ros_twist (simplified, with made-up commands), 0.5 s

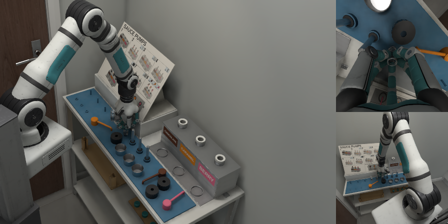R 540 -49 71, 0 0 -100, 62 79 0, 17, tips 0 -16 145, 16 -5 146, 10 13 146, -10 13 146, -15 -5 146. Base. Camera -564 -906 1330, 66 39 -64, 57 -82 9

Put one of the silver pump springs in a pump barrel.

twist: {linear: {x: 0.002, y: -0.081, z: 0.148}, angular: {x: 0.00, y: 0.00, z: 0.00}}
gripper: {position: 0.002}
thumb: {thumb_x: 0.000, thumb_y: 0.000, thumb_z: 0.000}
index: {index_x: 0.000, index_y: 0.000, index_z: 0.000}
middle: {middle_x: 0.000, middle_y: 0.000, middle_z: 0.000}
ring: {ring_x: 0.000, ring_y: 0.000, ring_z: 0.000}
little: {little_x: 0.000, little_y: 0.000, little_z: 0.000}
cmd_vel: {linear: {x: 0.000, y: 0.000}, angular: {z: 0.000}}
